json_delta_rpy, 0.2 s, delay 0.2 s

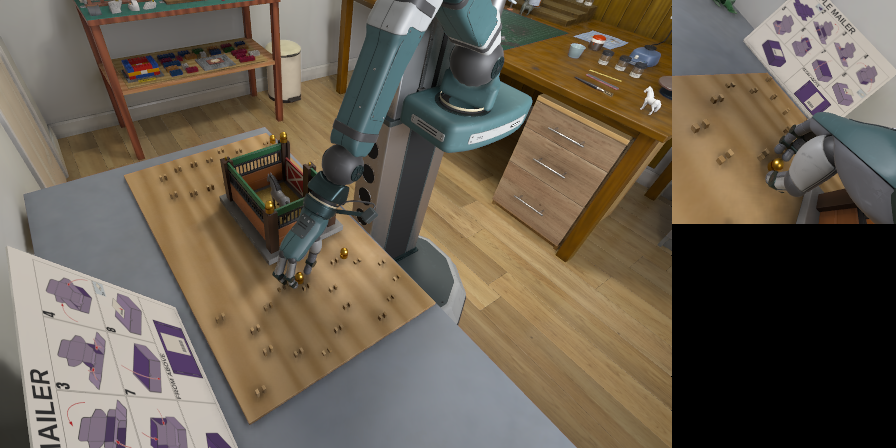R 191 -545 29, 1 -4 -100, 20 -98 4, 26, tips 15 26 124, 24 68 125, 6 68 125. Base. Camera 609 -786 653, -56 43 -70, 56 83 6

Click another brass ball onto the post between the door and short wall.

{"arm": {"grip": 0.18}}
